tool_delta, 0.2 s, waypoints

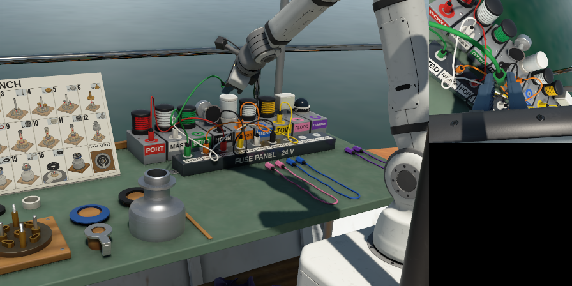R 47 327 1385, -34 63 70, 30 -63 72, 16. Camera 1429, 1 34 94, 100 -3 0

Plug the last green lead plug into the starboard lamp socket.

R509509524513512520484
